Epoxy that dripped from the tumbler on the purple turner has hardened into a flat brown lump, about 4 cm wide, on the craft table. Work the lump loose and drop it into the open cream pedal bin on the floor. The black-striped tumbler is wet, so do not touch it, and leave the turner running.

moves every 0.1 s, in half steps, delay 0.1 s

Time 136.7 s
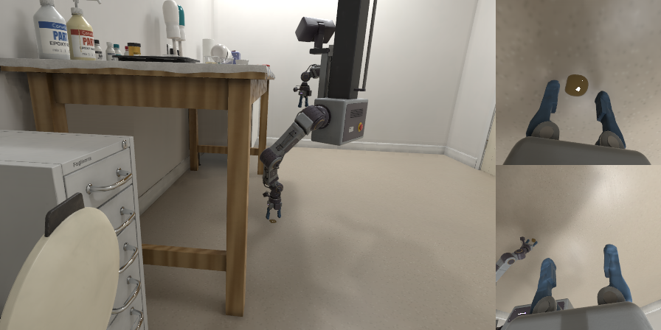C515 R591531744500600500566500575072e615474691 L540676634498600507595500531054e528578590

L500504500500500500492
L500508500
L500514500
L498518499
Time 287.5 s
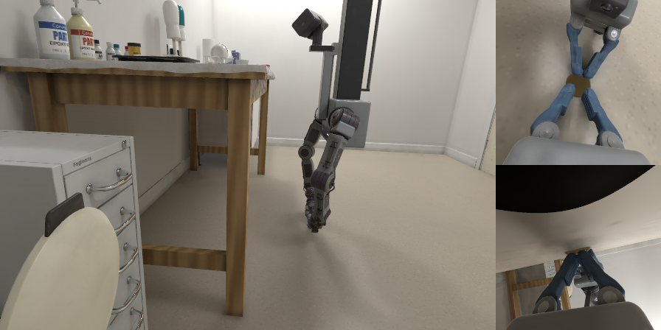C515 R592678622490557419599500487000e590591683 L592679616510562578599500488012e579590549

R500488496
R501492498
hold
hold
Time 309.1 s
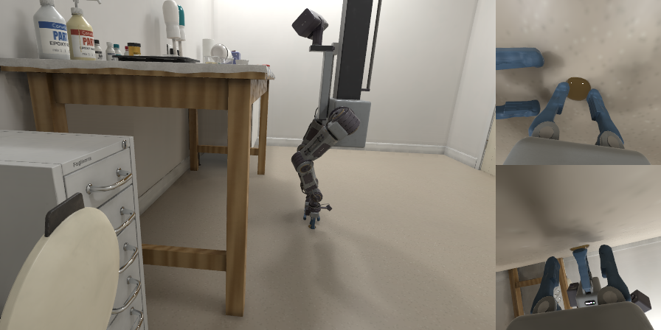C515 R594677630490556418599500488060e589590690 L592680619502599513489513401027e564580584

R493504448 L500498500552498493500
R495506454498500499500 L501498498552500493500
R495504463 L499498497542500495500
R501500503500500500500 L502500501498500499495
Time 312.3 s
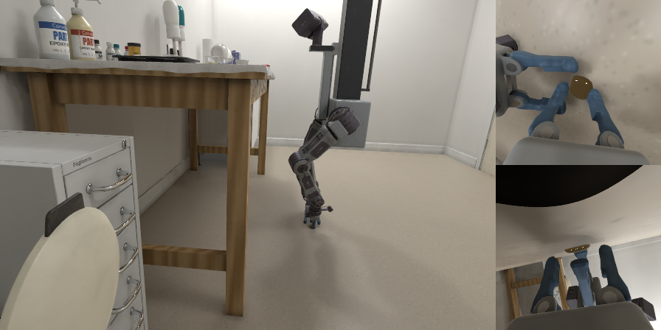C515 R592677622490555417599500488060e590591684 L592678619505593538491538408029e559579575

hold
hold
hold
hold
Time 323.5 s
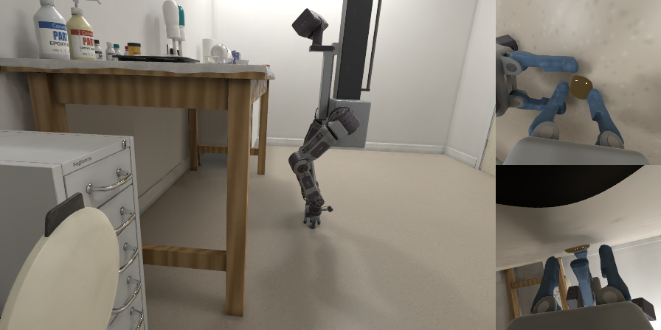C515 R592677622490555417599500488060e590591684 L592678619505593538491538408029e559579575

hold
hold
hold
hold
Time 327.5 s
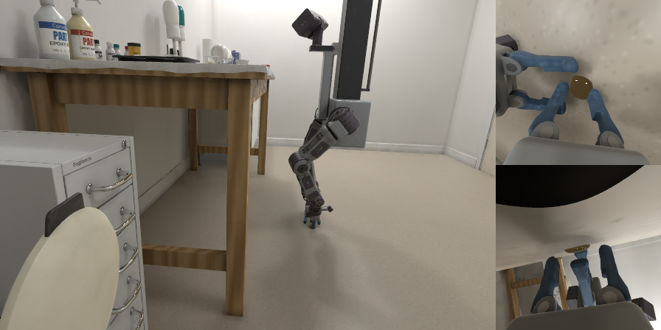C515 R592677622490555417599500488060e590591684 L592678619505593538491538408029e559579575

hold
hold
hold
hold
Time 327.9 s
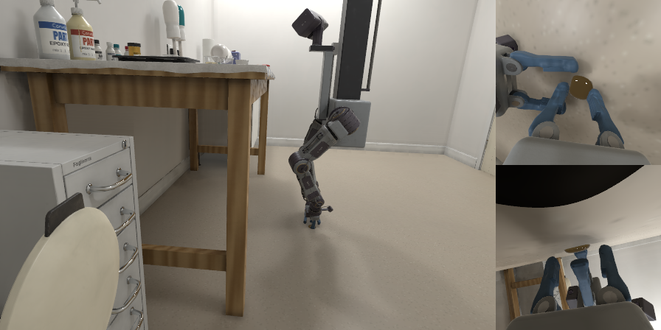C515 R592677622490555417599500488060e590591684 L592678619505593538491538408029e559579575

hold
hold
hold
hold
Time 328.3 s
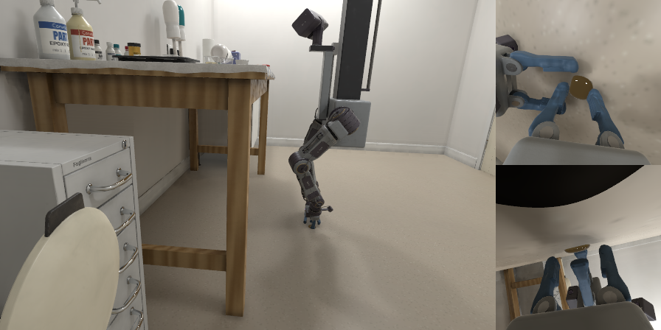C515 R592677622490555417599500488060e590591684 L592678619505593538491538408029e559579575

hold
hold
hold
hold
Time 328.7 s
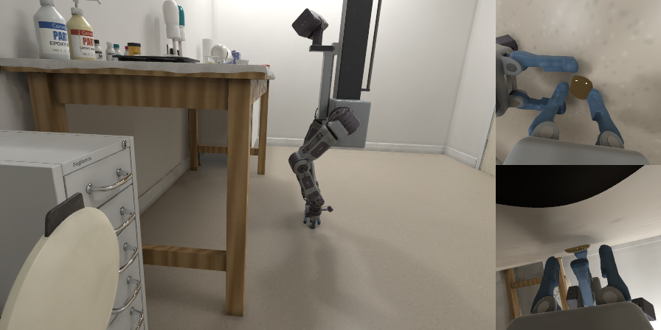C515 R592677622490555417599500488060e590591684 L592678619505593538491538408029e559579575

hold
hold
hold
hold
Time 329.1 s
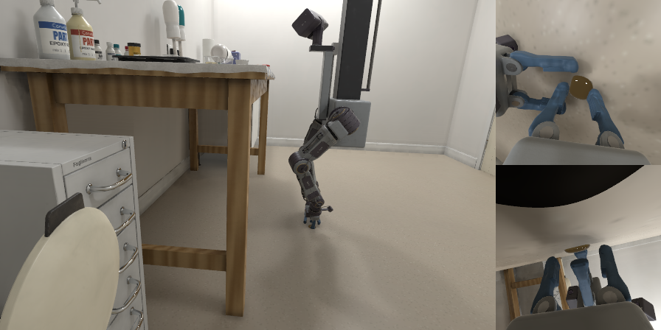C515 R592677622490555417599500488060e590591684 L592678619505593538491538408029e559579575

hold
hold
hold
hold
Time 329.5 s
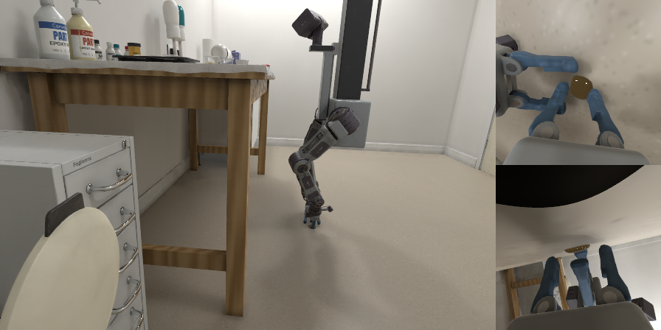C515 R592677622490555417599500488060e590591684 L592678619505593538491538408029e559579575

hold
hold
hold
hold
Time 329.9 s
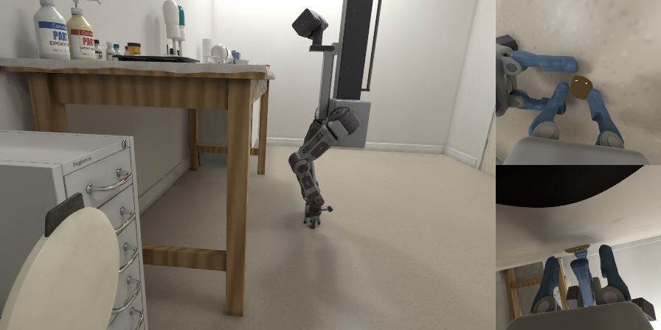C515 R592677622490555417599500488060e590591684 L592678619505593538491538408029e559579575

hold
hold
hold
hold
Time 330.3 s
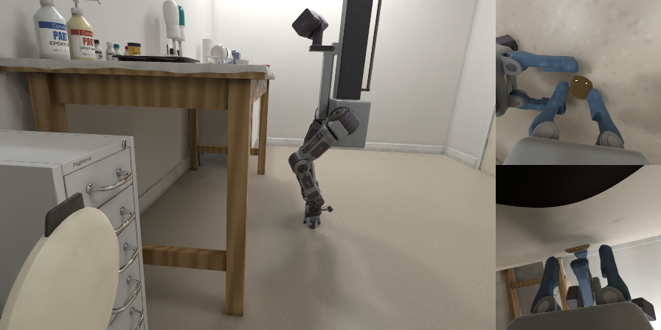C515 R592677622490555417599500488060e590591684 L592678619505593538491538408029e559579575

hold
hold
R501500507 L500500500497500501526
R502498514 L499498502495500502500
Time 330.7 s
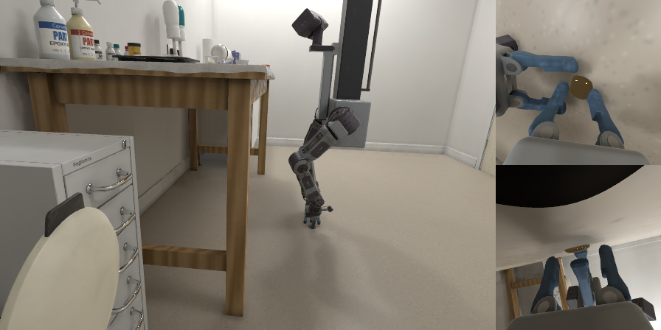C515 R592677622490555417599500488060e590591684 L592678619505593538491538408029e559579575

R505496531 L501496503486500502500
R506496545 L500496504477500503500
R507496556 L501500503467502505500
R507496556498500499500 L500504504463502505500
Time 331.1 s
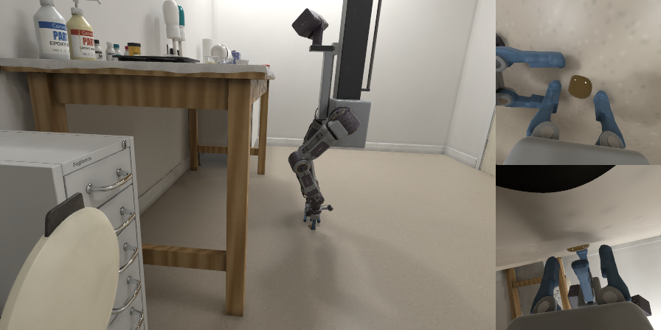C515 R593677627490555417599500488060e590591687 L592678619504596529490529405054e559578577

R506496545 L502506501460502506500
R505496531 L503506499463500505500
L501504498470500504500
L499502497479500503500
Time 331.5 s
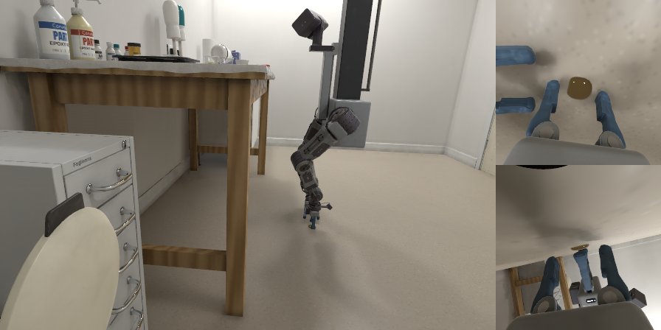C515 R594676635491555417599500488060e590590691 L592679620501600508489508401055e563579585

hold
L501500498493500501500
hold
hold
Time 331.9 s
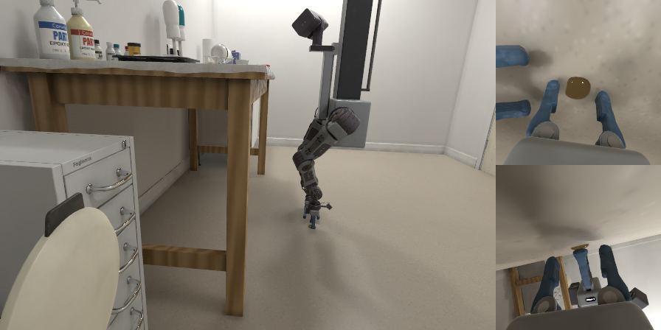C515 R594676635491555417599500488060e590590692 L592679619500600500488500401055e566580588

hold
hold
hold
L500504500
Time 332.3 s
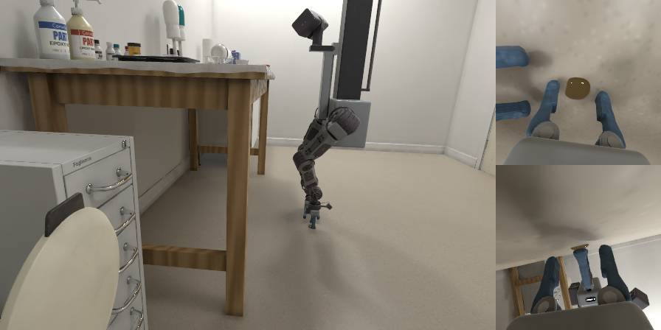C515 R594676635491555417599500488060e590590692 L592679619500600500489500401055e566580589

L500510500
L500514500
L500514500
L500510500
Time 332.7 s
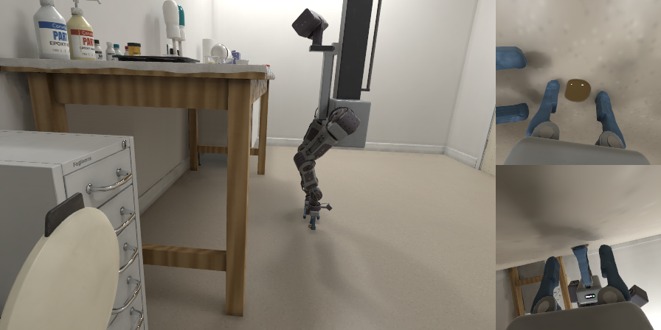C515 R594676635491555417599500488060e590590692 L592681619500600500489500401055e567581589

L498508499500500500474
hold
hold
hold
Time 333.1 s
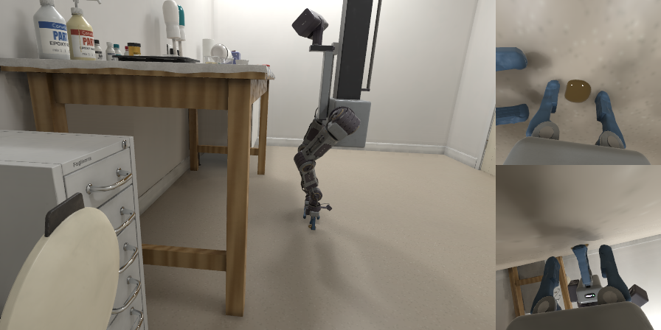C515 R594676635491555417599500488060e591590692 L592681619500600500489500401054e567581589

hold
hold
hold
L498508499500500500492
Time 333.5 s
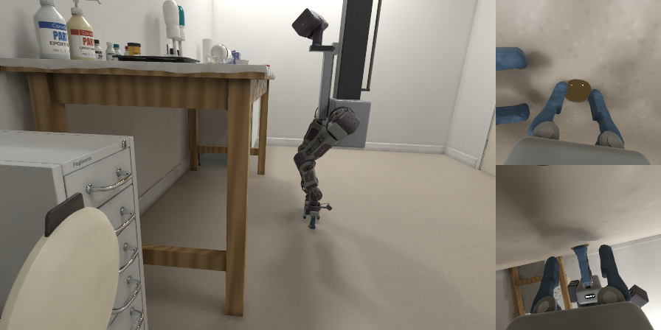C515 R594676635491555417599500488060e590590692 L592680620500600500489500401032e567581589

hold
R499500502
L498508499500500500504
hold
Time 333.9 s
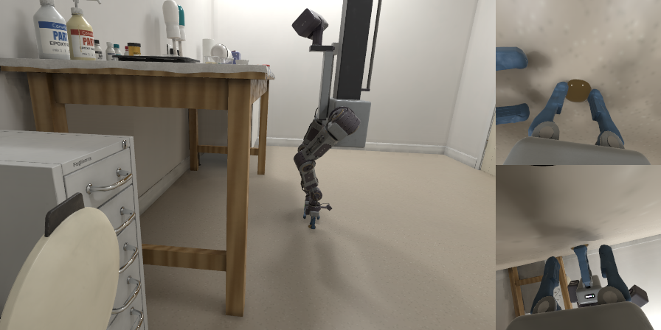C515 R594676635491555417599500488060e590590692 L592680620500600500488500401031e567581589

hold
hold
hold
hold
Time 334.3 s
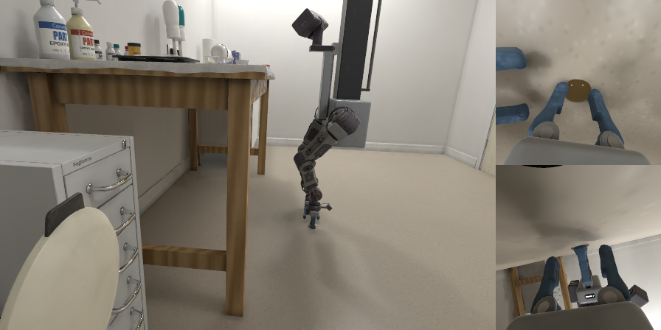C515 R594676635491555417599500488060e590590692 L592680620500600500488500401031e567581589

hold
hold
hold
hold
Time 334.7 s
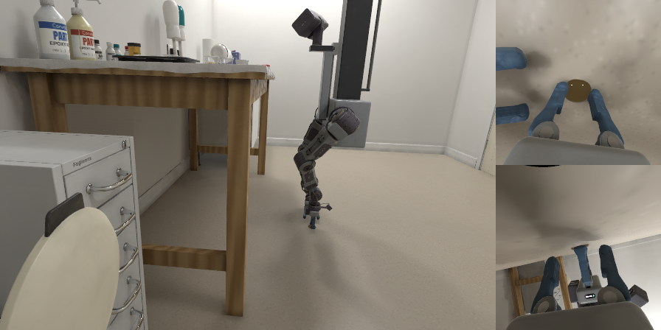C515 R594676635491555417599500488060e590590692 L592680620500600500488500401031e567581589

hold
hold
hold
hold
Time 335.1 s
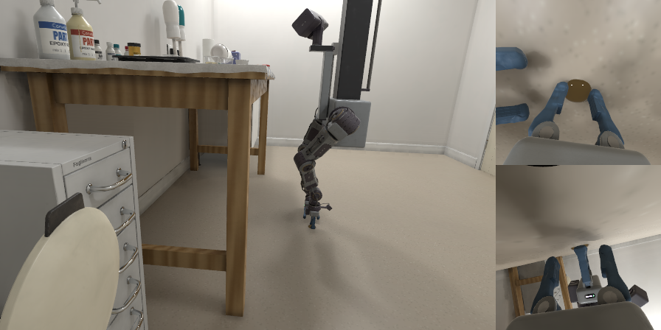C515 R594676635491555417599500488060e590590692 L592680620500600500488500401031e567581589

hold
hold
hold
hold
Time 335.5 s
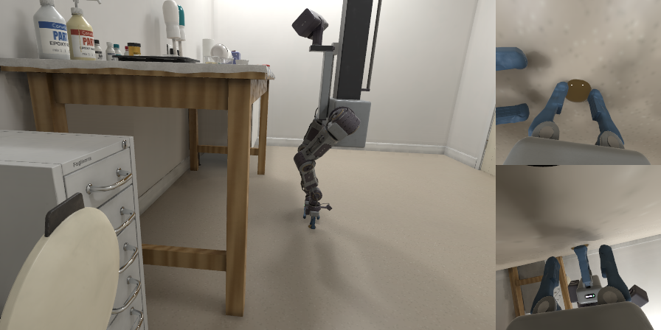C515 R594676635491555417599500488060e590590692 L592680620500600500488500401031e567581589

hold
hold
hold
hold
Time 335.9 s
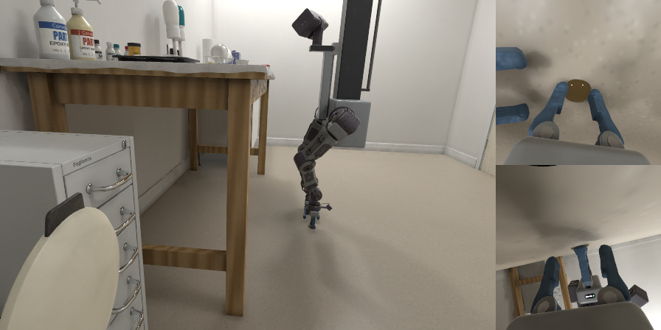C515 R594676635491555417599500488060e590590692 L592680620500600500488500401031e567581589

hold
hold
hold
hold
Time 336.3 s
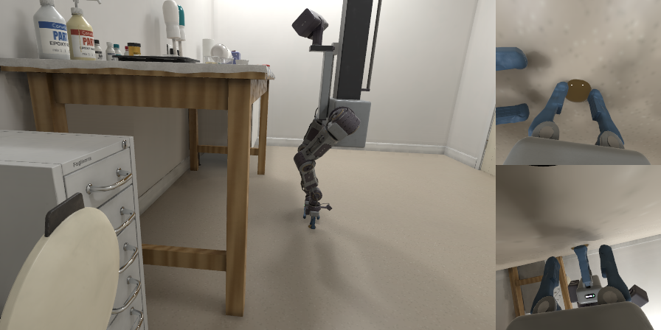C515 R594676635491555417599500488060e590590692 L592680620500600500488500401031e567581589

hold
hold
hold
hold
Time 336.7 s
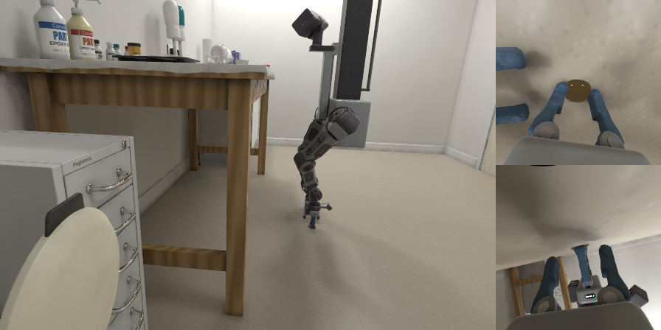C515 R594676635491555417599500488060e590590692 L592680620500600500488500401031e567581589

hold
hold
hold
hold
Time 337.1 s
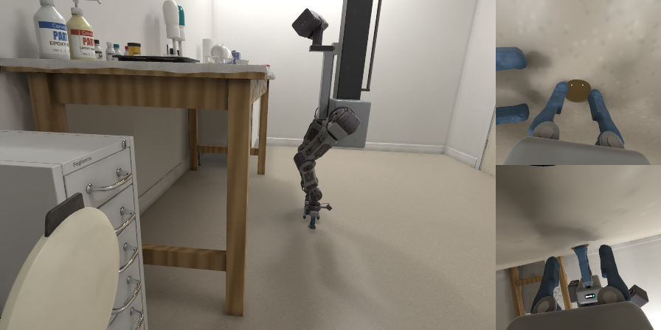C515 R594676635491555417599500488060e590590692 L592680620500600500488500401031e567581589

hold
hold
hold
hold
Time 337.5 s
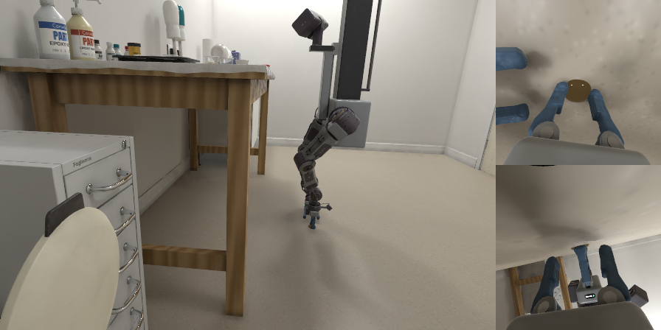C515 R594676635491555417599500488060e590590692 L592680620500600500488500401031e567581589

hold
hold
hold
hold
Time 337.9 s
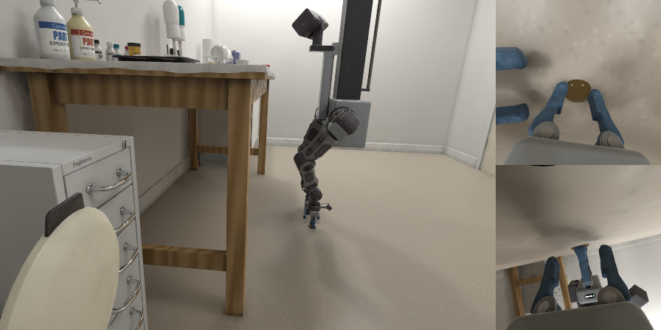C515 R594676635491555417599500488060e590590692 L592680620500600500488500401031e567581589

hold
hold
hold
hold
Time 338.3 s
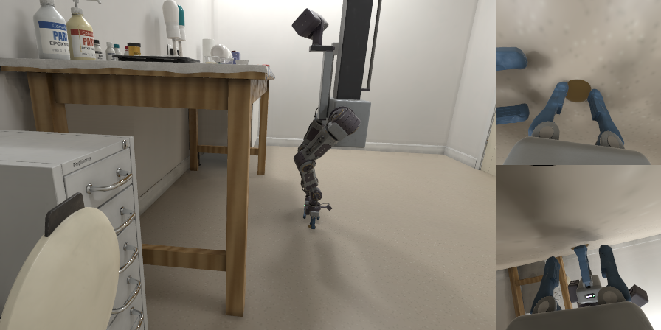C515 R594676635491555417599500488060e590590692 L592680620500600500488500401031e567581589

hold
hold
hold
hold
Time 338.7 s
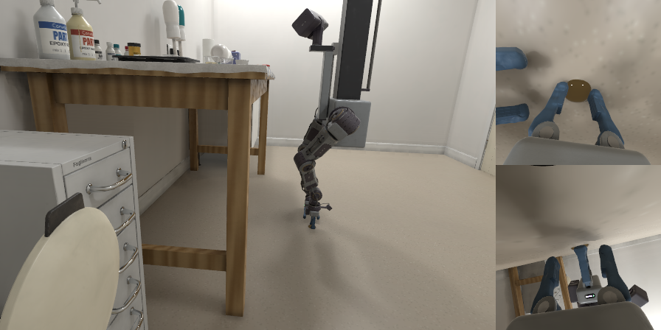C515 R594676635491555417599500488060e590590692 L592680620500600500488500401031e567581589

hold
hold
hold
hold
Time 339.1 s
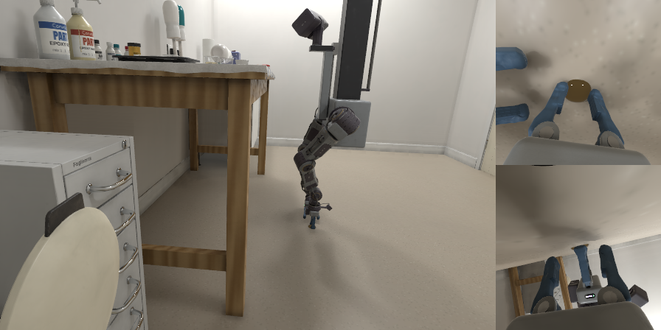C515 R594676635491555417599500488060e590590692 L592680620500600500488500401031e567581589

hold
hold
hold
hold
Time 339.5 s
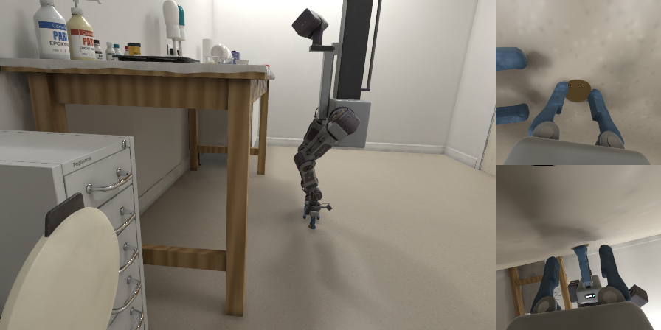C515 R594676635491555417599500488060e590590692 L592680620500600500488500401031e567581589

hold
hold
hold
hold
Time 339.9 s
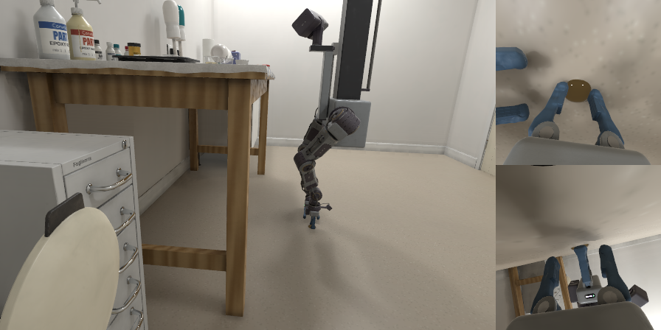C515 R594676635491555417599500488060e590590692 L592680620500600500488500401031e567581589

hold
hold
hold
hold
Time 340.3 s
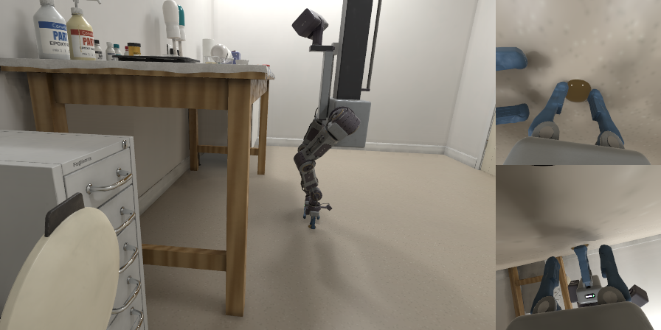C515 R594676635491555417599500488060e590590692 L592680620500600500488500401031e567581589

hold
hold
hold
hold
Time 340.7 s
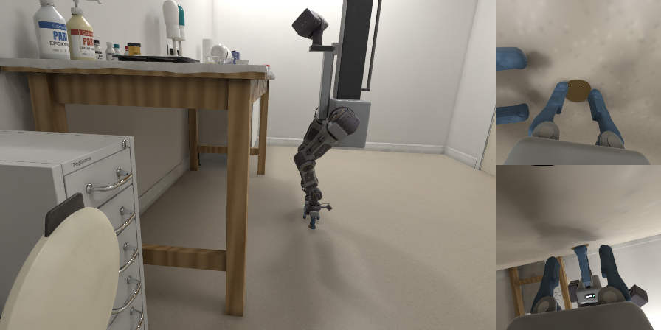C515 R594676635491555417599500488060e590590692 L592680620500600500488500401031e567581589

hold
hold
hold
hold
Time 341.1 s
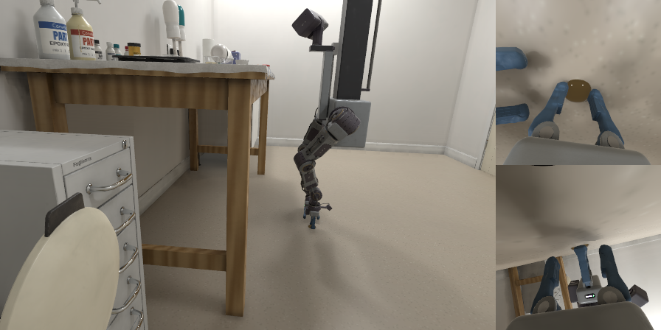C515 R594676635491555417599500488060e590590692 L592680620500600500488500401031e567581589

hold
hold
hold
hold
